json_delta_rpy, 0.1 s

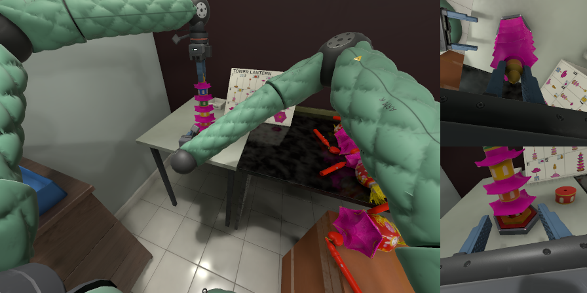R 672 180 102, 99 -1 -15, -1 -100 0, 74. L 795 190 303, 1 -1 -100, 100 -4 1, 25. Camera 147 16 476, 76 11 -64, 15 -99 0

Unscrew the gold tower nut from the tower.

{"left": {"position": {"x": 0.2, "y": 0.4, "z": 0.0}, "rotation": {"roll": -0.1, "pitch": 0.0, "yaw": 10.8}, "grip": 0.00}}
